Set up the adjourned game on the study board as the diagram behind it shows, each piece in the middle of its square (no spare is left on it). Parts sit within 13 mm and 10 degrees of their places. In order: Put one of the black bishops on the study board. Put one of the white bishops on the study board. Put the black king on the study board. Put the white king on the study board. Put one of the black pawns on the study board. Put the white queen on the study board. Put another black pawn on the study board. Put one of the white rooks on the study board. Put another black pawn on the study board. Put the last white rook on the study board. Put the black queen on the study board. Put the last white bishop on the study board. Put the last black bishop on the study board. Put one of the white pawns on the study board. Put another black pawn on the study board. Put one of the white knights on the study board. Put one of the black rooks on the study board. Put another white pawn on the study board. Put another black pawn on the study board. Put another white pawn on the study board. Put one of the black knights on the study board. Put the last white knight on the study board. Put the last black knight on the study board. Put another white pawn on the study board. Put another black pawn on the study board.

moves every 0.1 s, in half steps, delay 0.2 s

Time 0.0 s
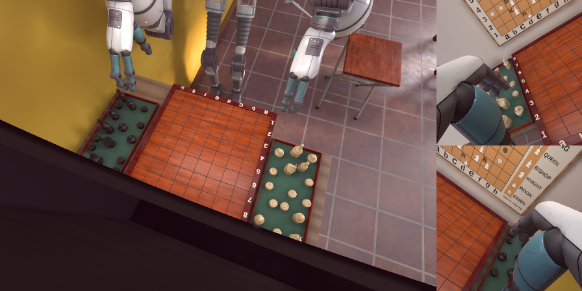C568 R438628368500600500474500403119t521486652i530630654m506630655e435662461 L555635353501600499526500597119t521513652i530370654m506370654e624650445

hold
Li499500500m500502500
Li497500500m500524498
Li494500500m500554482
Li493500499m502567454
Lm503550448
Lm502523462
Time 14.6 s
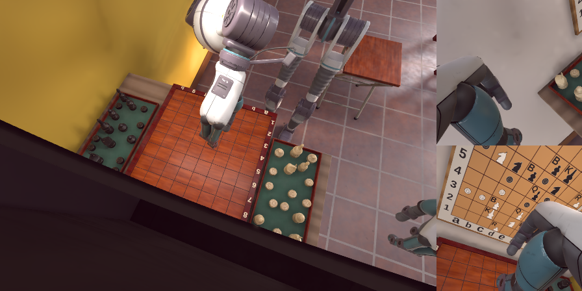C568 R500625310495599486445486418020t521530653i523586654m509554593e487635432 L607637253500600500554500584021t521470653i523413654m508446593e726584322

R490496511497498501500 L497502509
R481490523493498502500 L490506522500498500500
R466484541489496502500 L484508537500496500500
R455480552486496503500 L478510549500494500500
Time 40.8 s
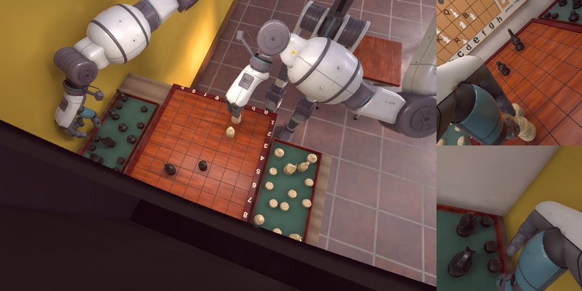C568 R378678341500600501424501435020t521530653i522586655m509554593e469619446 L515661348501600499557501582000t521459653i525431655m509445583e633634329

hold
hold
hold
R500518500 L500500500
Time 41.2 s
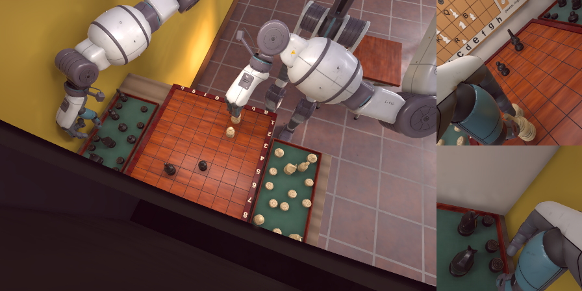C568 R378678340500600500424501435020t521530653i522586655m509554593e469619446 L515661348500600499557501582000t521459653i525431655m509445583e634634329

R500534500
R502538501
R500522500
R504508501
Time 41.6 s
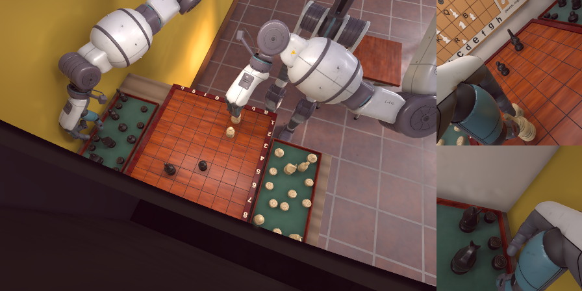C568 R378683341501600501424501435020t521530653i522586655m509554593e470620445 L515661348500600499557501582000t521459653i525431655m509445583e634634329

R508502503
R515500506
R518500509
R522500510
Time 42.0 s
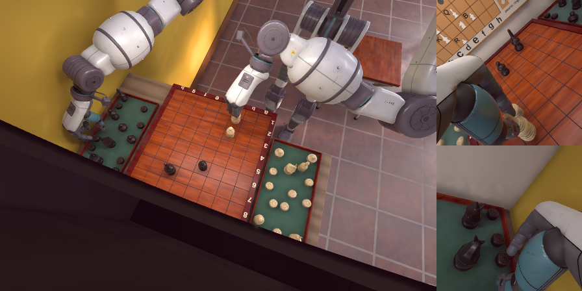C568 R379684341500600500424501435020t521530653i522586655m509554593e470621446 L515660348500600499557501582000t521459653i525431655m509445583e634634329

R523500513
R524500511
R522502510
R515500506
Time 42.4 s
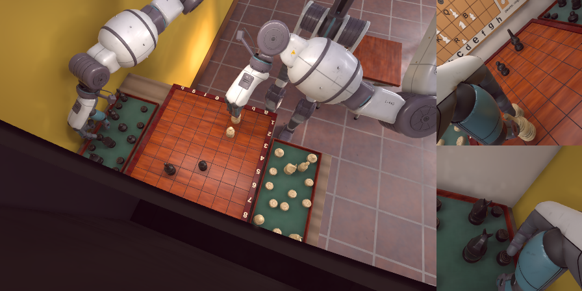C568 R384684343500600500424500435020t521530653i522586655m509554593e471624452 L515661348500600499557501582000t521459653i525431655m509445583e634634329

R509500505
R504496501
R502490501
R499482497
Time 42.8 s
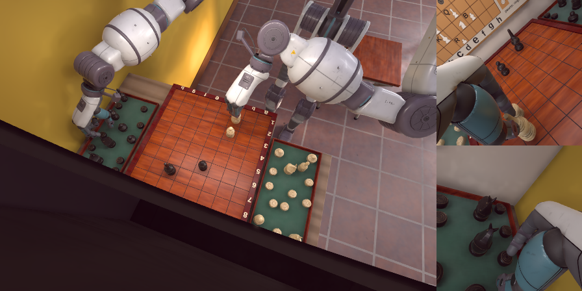C568 R386684344500600500424500435020t521530653i522586655m509554593e472625455 L515661348500600499557501582000t521459653i525431655m509445583e634634329

R496480494499500502500
R493484489
R492490486
R491496488
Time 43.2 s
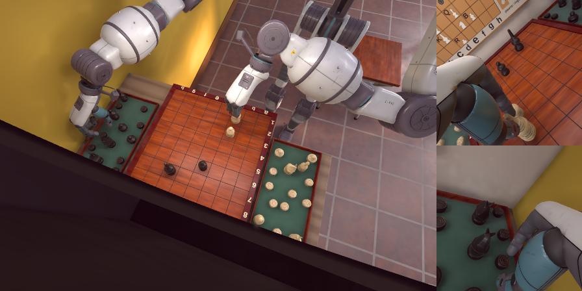C568 R385680343499600500424500435020t521530653i522586655m509554593e471624454 L515660348500600499557501582000t521459653i525431655m509445583e634634329

R495500492
R499502497497500501500
Lt502494499i500505499
hold
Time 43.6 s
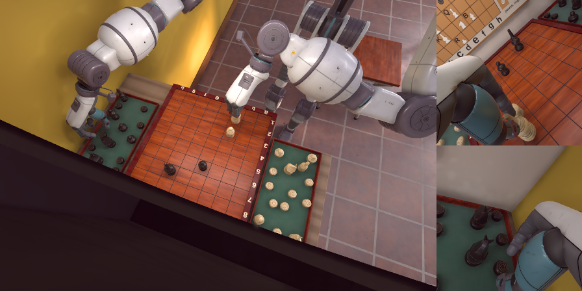C568 R384680341499600500424499435020t521530653i522586655m509554593e471623452 L515661348500600499557501582000t521459653i525431655m509445583e634634329

hold
hold
R496504499 L497506497
R494508500 L495512496
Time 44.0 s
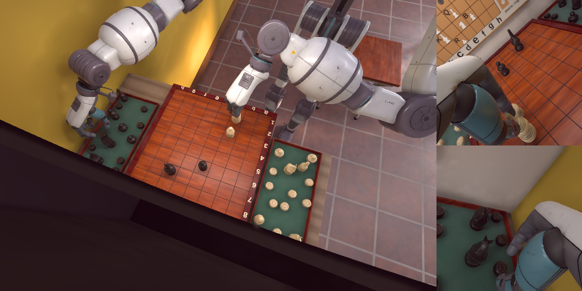C568 R384680341499600499424499435020t521530653i522586655m509554593e471624452 L515661348500600499557501582000t522459653i524431656m509445583e634634329

R492520499 L495518496
R494530500 L495520496
R496532501 L498520495
R497524501 L499514497
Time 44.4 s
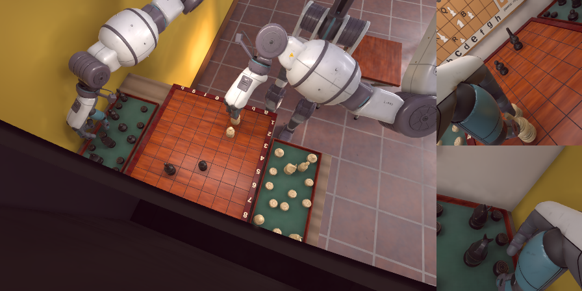C568 R383684341499600499424499435020t521530653i522586655m509554593e472624451 L514664347500600499557501582000t522459653i524431656m509445583e634635329

R497516501 L500508500
R500510500 L500504500
R500506500
L500502500
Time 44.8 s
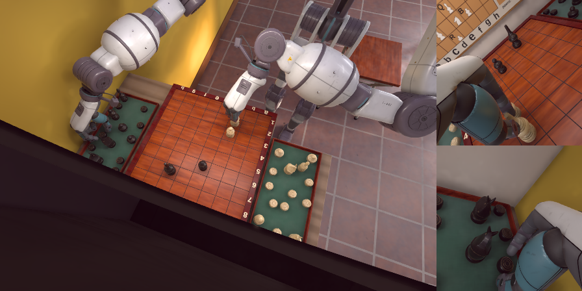C568 R383687341499600499424499435020t521530653i522586655m509554593e472625450 L514666347500600499557501582000t522459653i524431656m509445583e634636330

hold
hold
hold
Rt500503500i500496500 L500502500500502500500t500497499i500503499
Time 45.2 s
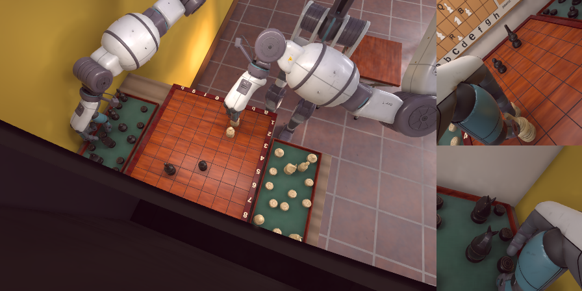C568 R383687342499600499424499435020t521530653i522586655m509554593e472625449 L514666347500600499557501582000t522459654i524431656m509445583e635636330

R500504500500498500500t500504500i501495500 L498502499500504500500t500499500i500499500
Ri501495500 Lt500501500
R498504499500498500500t500504500i501494500 Li500499500
Rt500504500i500495500 Lt500501500i500499500
Rt500504500i500494500 L501500498t501501500
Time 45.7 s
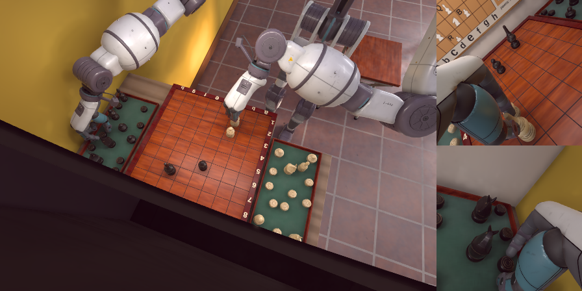C568 R383687342499600499424499434016t521532653i523582655m509554593e472624449 L514666347500600499558501581002t522460654i524429656m509445583e635635330

Rt500501500i500498500 Lt500505500i499495500m500500501
R502506501t501503499i501496499m500500498 L500498500t500508500i499490499m500500505
Rm500499496 L498492499t500509500i499489499m500500507
Rt500505499i501494498 L498484499t499505500i499492499m500500506
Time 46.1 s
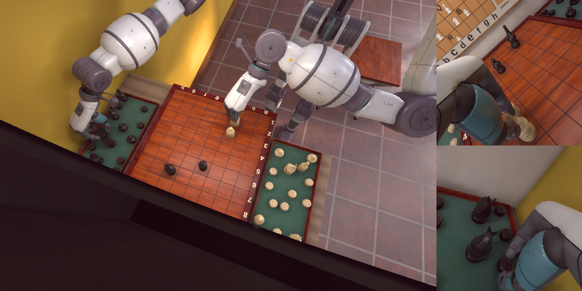C568 R383687341499600499425499434013t521534653i523579656m509554592e472624449 L514666347500600499558501581009t522464654i524425656m509446585e635635330

Ri501494499m500500496 L498474499m500501504e493488491
R500502500 L500468500t500499500i500499500m500500503e490486488
R500492500 L501464498t500498500e490486488
R500478500m500500498 L503466497t500497500e493490491
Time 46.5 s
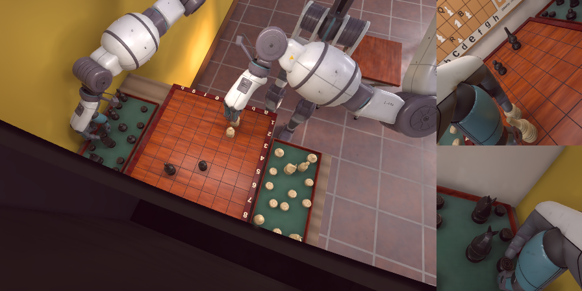C568 R383687341499600499425499434012t521534653i524578655m509554588e472624449 L514661347500600499558501581017t521469654i523418655m509446591e634634328

R500454500 L509466493i500501500e499488491
R502434501 L517472489e510488489
R515428499 L528484481e526492486
R535428498 L537492473e540494485
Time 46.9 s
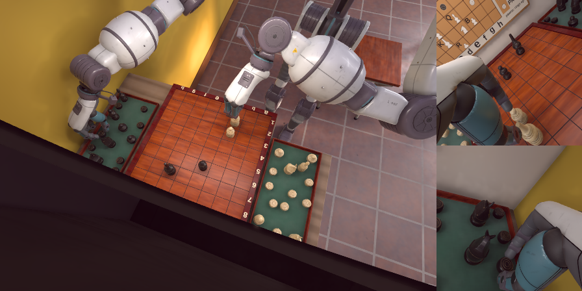C568 R382681341499600499425499434012t521534653i524578655m509554586e470623452 L515655346500600499558501581015t522467654i523418655m509446592e634631326

R563434496503496499500 L548498467e555492484
R588442494503492499500 L559500460500498500500e570490483
R607458492501490498500 L568504453e583488483
R615474493501492498500 L577510447e594486483
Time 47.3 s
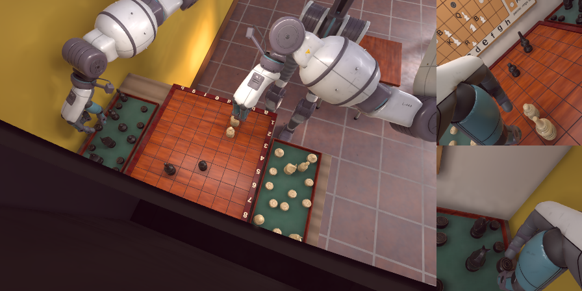C568 R391667341499600499426499433012t521534653i524578655m509554586e470623458 L523654341500600499558501581014t522466654i523418655m509446592e644630323

R615488493501492498500 L580512444e601484486
R616498491501490498500 L581512442e604478489
R613508493501490498500 L581516442e605476494
R615516493501492498500 L583516443e604472495
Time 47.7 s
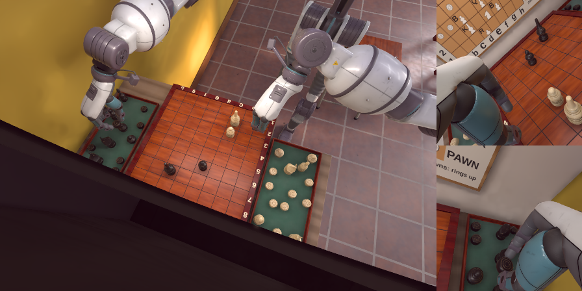C568 R416662339499600499430498428012t521534653i524578655m509554586e473628465 L540656329500600499558501582014t522466654i523418655m509446592e664627320

R616522491501492496500 L583518443e603470499
R616524491503490497500t501505500e522524510 L581518442e601466503
R612524490503490499500e523524508 L578516445e593464507
R613528493501492498500e527528508 L572516450e586462508
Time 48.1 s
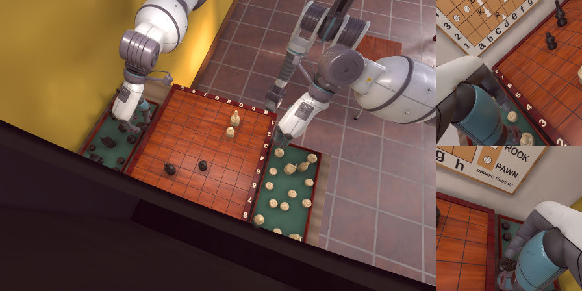C568 R439665338499600500435499424012t521534653i524578655m509554586e477634469 L557659317500600499558501582014t522466654i523418655m509446592e685621319

R613532493501492498500 L563518457e574468508
R613528493501492498500 L554516462500498500500e560470509
R609528493501492498500 L543516469
R603526493501492498500 L534514476
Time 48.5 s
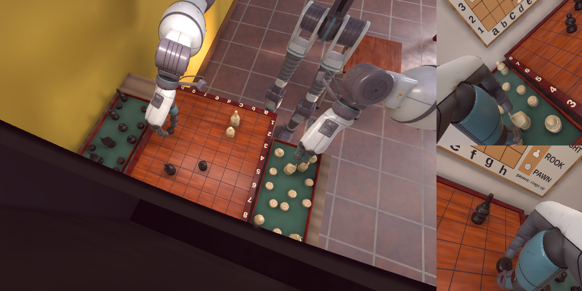C568 R459670336499600500439500421012t521534654i524578655m509554586e483639470 L569661309500600499558501582014t522466654i523418655m509446592e701614321

R579522495501494498500 L523512485
R553516496501496498500 L514510492
R522508497500498500500 L506504496
L501502498
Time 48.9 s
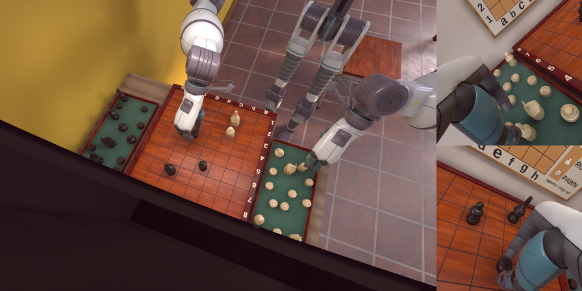C568 R478674335500600500442500418012t521534654i524578655m509554586e489644469 L575664305500600499557501582014t522466654i523418655m509446592e706611322

Rt502505499i500496499
hold
hold
R498510499 L500518500t500499500
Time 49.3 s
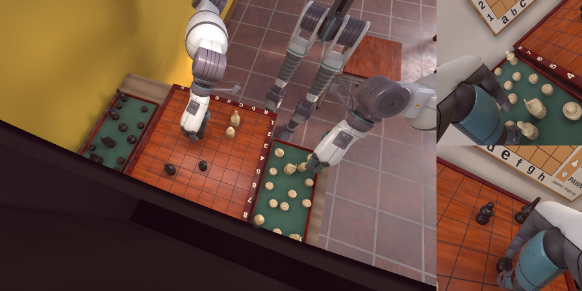C568 R480675335500600500443500418012t522534654i523578655m509554586e490645469 L576665304500600499557501582014t522466654i523418655m509446592e707611322

R496520501 L500534500
R496526501 L502546501
R498522499 L501540498
R501516498 L500532500
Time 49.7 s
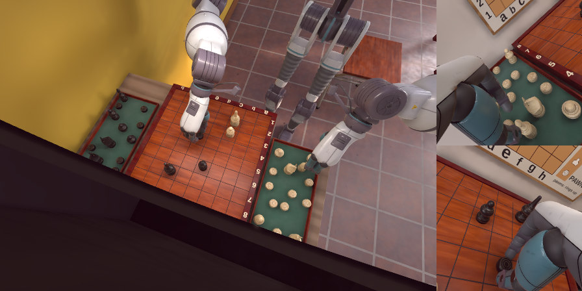C568 R479678335500600500443500418012t523534654i523578655m509554586e490645470 L576670304500600499557501582013t522466654i523418655m509446592e707613324

R502512501 L500522500
Rt500505499
hold
L500500500
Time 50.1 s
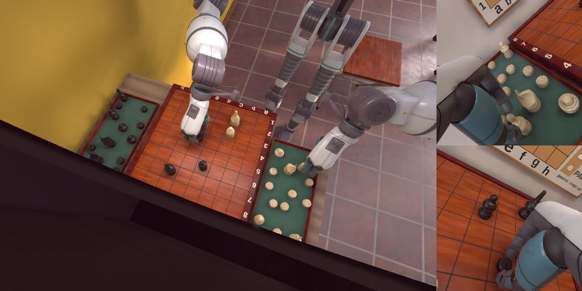C568 R479681335500600500443500418012t523534654i523578655m509554586e491646470 L576675304500600499557501582013t522466654i523418655m509446592e707615325

hold
hold
Rt500503499i501498499 L500500500502502501500t500495500i500504500
R498500499500502500500t500499500i500499500 Lt500494500i501505500
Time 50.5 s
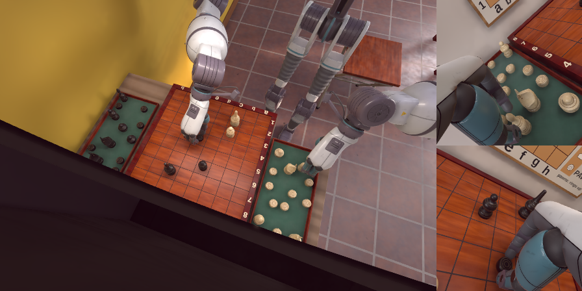C568 R479681335500600500443500418012t522534654i523578655m509554586e491646470 L576675304500600499557501582013t522466654i523418655m509446592e707615325

Ri500501500 L500500500500502500500t500494500i501506500
Rt500499500 Lt500494500i501506500
Rt500499500i500501500 Lt499494500i500505500
Rt500499500i499502500 Lt499494500i500505500
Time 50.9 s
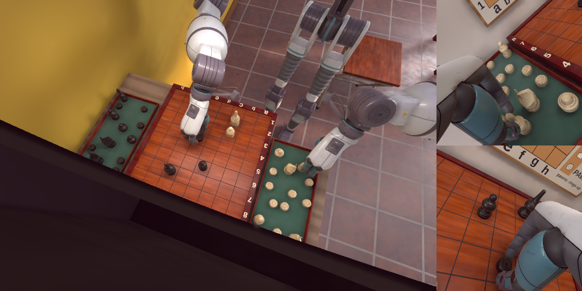C568 R479681335500600500442500418014t522532654i523579655m509554586e491646470 L576675304500600499558501581004t522459654i524424655m509446592e707615325

Rt500495500i499505500 Lt500497500
R502498501i499507500m500500503 Lt501496498i501504498m500500499
R502490501t500498499m500499504 Lt501495498i501505498m500500496
R500478500i500502499m500499504 L500498500t501493498i501507498
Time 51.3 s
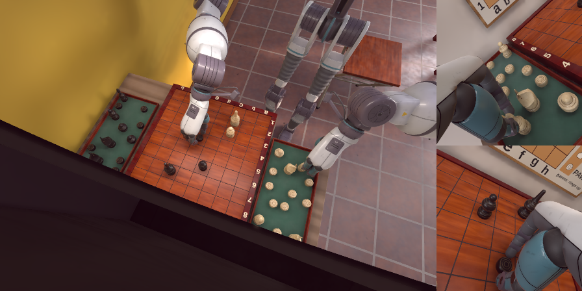C568 R479680335500600500442500418021t522528654i522585655m509554587e491646470 L576675304500600499558501581000t521456654i524427655m509446592e707615325

R496464499t499502499m499500503 L500488500m500500496
R492458499m499500503 L500474500m500500496
R479460499502500501500m500501502 L501458498e501480485
R463464497m500501502 L498444499m500500496e500476483
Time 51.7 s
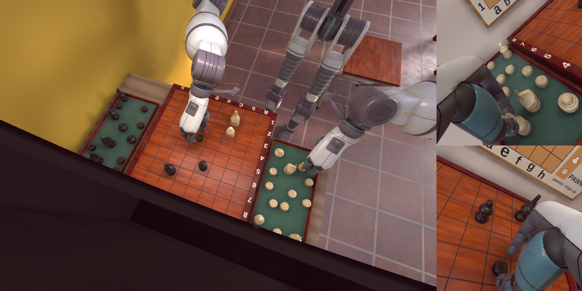C568 R478673335500600500442500418020t521529653i523586654m508553591e489645469 L576672304500600499558501581000t521456654i524428655m509445587e707614325

R436468494 L492432504e492478480
R415472494501500503500 L480428508e478486479
R398478494 L462434518501502498500
R389480494501500503500 L442438524501504498500
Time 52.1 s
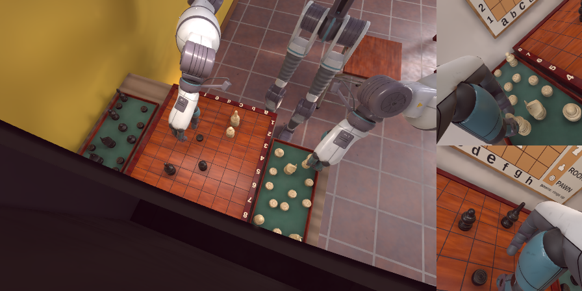C568 R467668334499600501442500418020t521530653i523586654m509554593e484640467 L574660305500600499558501582000t521456654i524428655m509445584e706610321

R382480491501500503500 L424446534500504500500
R384484492501500503500 L408458541500504500500
R386488492501500503500 L398470546500506500500e380528478
R383488493501500504500 L395476547500506500500e377524481
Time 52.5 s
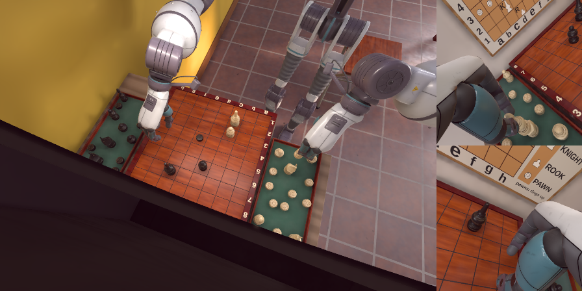C568 R442664332498600503442501418020t521530653i523586654m508554593e477633463 L558648312500600499560501580000t521456654i524428655m509445584e689614316

R384490492501500504500 L395484547500506500500e378522489
R386492492501500504500 L395492549500506500500e379524498
R386494492501500504500 L395498549500506500500e383520506
R384498492501500504500 L395504549500506500500e387518512
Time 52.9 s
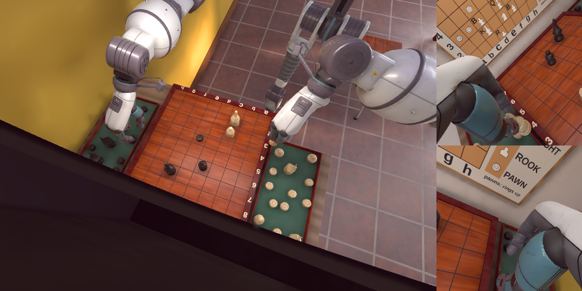C568 R421662331496600504443501418020t521530653i523586654m508554593e472626458 L539646321500600499563500577000t521456654i524428655m509445584e665619314

R384502492501500504500 L395510549499506502500e390516515
R386506492501500504500 L395516547499506502500e395516519
R388512493501500504500 L397524548e399516525
R393512491500500506500 L397528548499506502500
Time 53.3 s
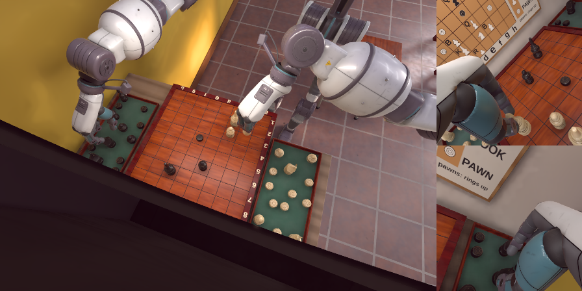C568 R395663329494600505443501418020t521530653i523586654m508554593e468619448 L515648331501600499567500575000t521456654i524428655m509445584e642622317

R407518492 L398536546499506502500
R427528495501500504500 L403542545500506500500
R451536495 L415544539499504502500e427512535
R469538497 L431544532e445508529
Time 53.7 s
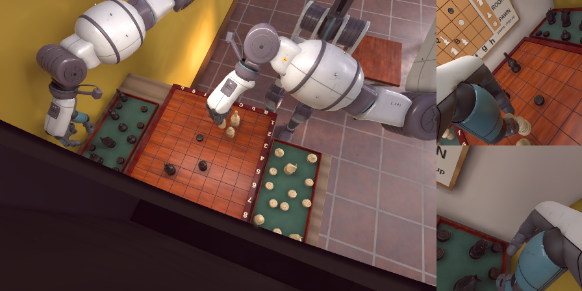C568 R377667328493600505443500418020t521530653i523586654m508554593e467611436 L495656341501600499569500572000t521456654i524428655m509445584e622625324

R486542497 L455540520499502502500
R497536497 L474532512
R503522499 L490518505
R502508501 L497508501
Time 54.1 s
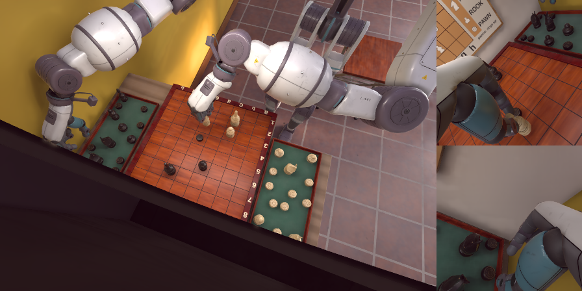C568 R374674328492600505443500418020t521530653i523586654m508554593e468610430 L486663345501600499570500571000t521456654i524428655m509445584e613626329

hold
hold
hold
hold
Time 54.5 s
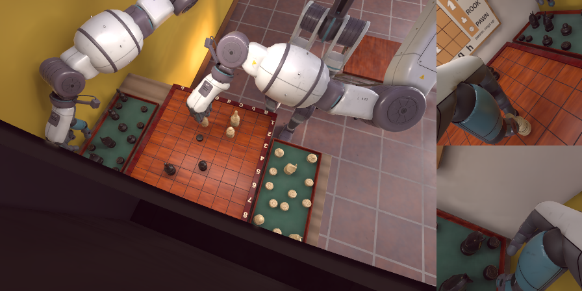C568 R374675328491599505443499418020t521530653i523586654m508554593e468610430 L486663345500600499570500571000t521456654i524428655m509445584e613627329

R500512500 L500506500
R502526501 L500512500
R502542501 L500520500
R500548500 L498520499
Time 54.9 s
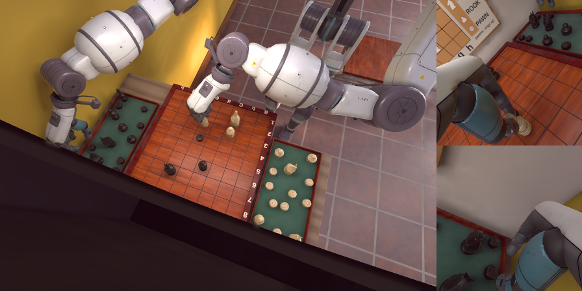C568 R374678328492600505443499418020t521530653i523586654m508554593e469610430 L486665345500600499570500571000t521456654i524428655m509445584e614627330

R500544500 L498518499
R500536500 L500514500
R500524500 L502510501
R500514500
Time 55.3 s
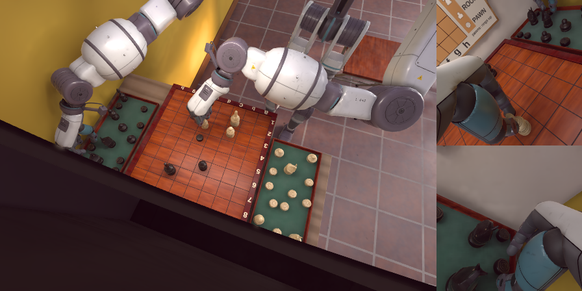C568 R374686328492600505443499418020t521530653i523586654m508554593e471611426 L486668344500600499570500571000t521456654i524428655m509445584e614629331

R500506500 L500502500
hold
Rt501504500i500497500m500500498
Rm500499496
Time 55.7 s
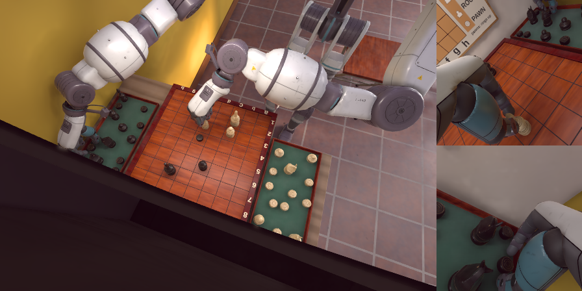C568 R374687328492600505443499418020t521530653i523586654m508554593e471611425 L486669345500600499570500571000t521456654i524428655m509445584e614629331

Ri500496500
R500504500500498500500t501504499m500500496 Lt501497499i500503499
R500504500500496500500i500497499m500500496 L498500499500502500500t500499500i500501500
Rt500503500 L498500499500504500500t500501500i500499500
Rm500501497
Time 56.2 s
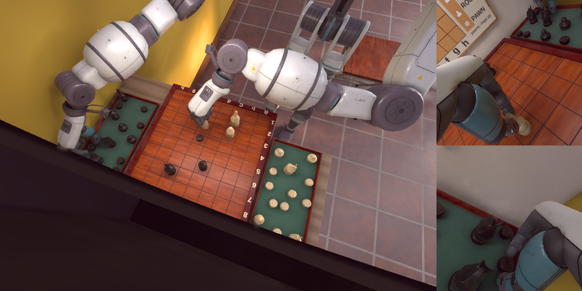C568 R374687328491600505444499417014t522534652i523583654m509554587e471611425 L486669345500600499570500571000t521456654i524427655m509445584e614629331

Ri500499500m500501499 Lt500501500i500499500
Lt500501500i500499500
Ri500498500 Lt500505500i499495500m500500501
Lt500508499i499492499m500501504
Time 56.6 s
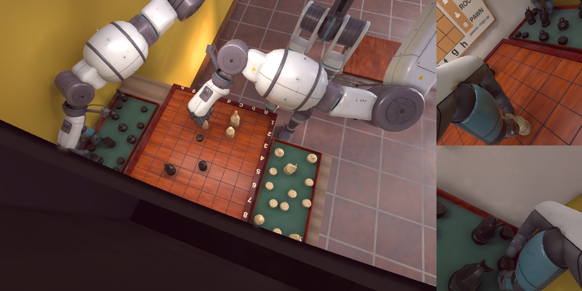C568 R374687328491600505444499417013t521535653i523582654m509555585e471611425 L486669345500600499571500570002t521458654i524426655m509445584e615629330

L500496500t501509499i499492499m500502505
Rt500501500 L500490500t500506500m500502505
Rt501501500 L500482500m500500503
L500472500m500500503
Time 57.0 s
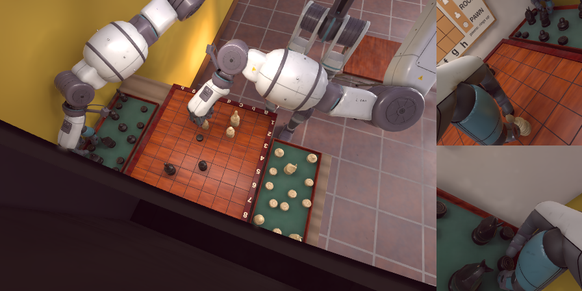C568 R374687328492600505444499417013t521535653i523582654m509555585e471611425 L486668345500600499571500570012t521465653i523419654m509447588e615629330

R497498501 L505466498t500499500m500499502e501486485
R497486501 L515464495m500499502e509484482
R500466500 L528466489m500499502
R503442497i500498500 L536468488500502500500m500499502
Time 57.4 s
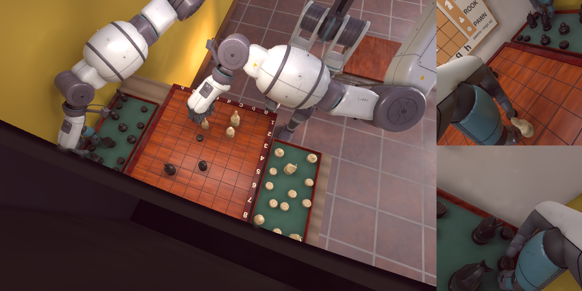C568 R374687328492600505444500417013t522535653i523582654m509555585e471611426 L487663344500600499571501570015t521467654i523417654m509447591e615626328

R515430499 L551476483
R529424498t500502500e483504545 L563484480502502501500
R548422492500498500500i500497500 L575488476502504501500
R567422486 L582492473e586492470
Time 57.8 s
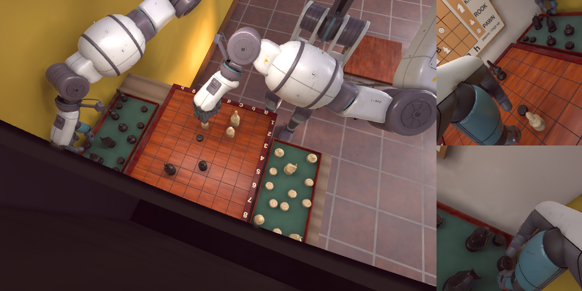C568 R377674327491599505444499417013t522535653i523581655m509555585e468612433 L497657341500600499572501569015t521466654i523417654m509446593e624626324

R587432483t500503499 L589498471501504498500
R600438483501498498500t500504499i501496499 L595502469501504498500
R607448482 L596508471501506498500
R607454482501496498500 L595510469e606488483
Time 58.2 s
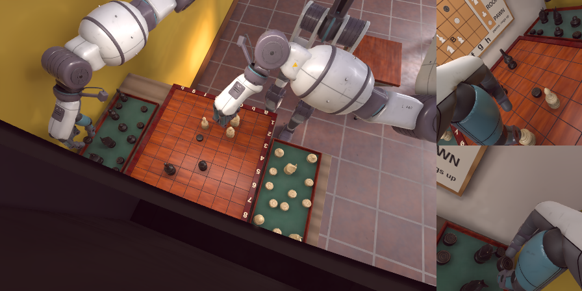C568 R390660325490599505445499417012t522535653i523581655m509555585e467615442 L511655336499600499574501567015t521466654i523417654m509446593e642624319

R608460480 L595512469500504500500e607482486
R608468480 L595516469501504498500e610480491
R609476480503498497500 L594518470501504498500e610480498
R608480480503496497500 L592516470500504500500e609476499
